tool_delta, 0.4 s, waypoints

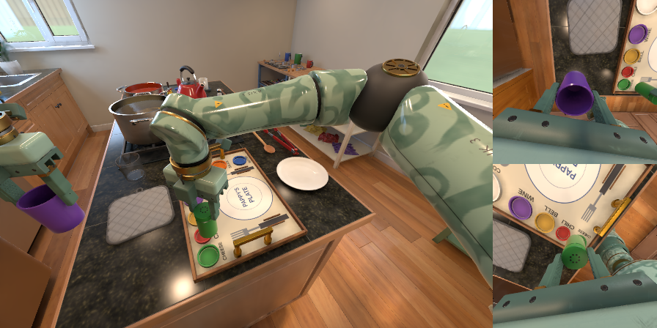R -95 337 252, 0 100 0, 93 0 -37, 45. L -353 255 211, 1 100 -1, 98 0 18, 59. Base. Head -10 39. Camera 503, 0 63 78, 100 0 0

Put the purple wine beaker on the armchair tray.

R490503504500500500490 L500500500500500500495 B500500500
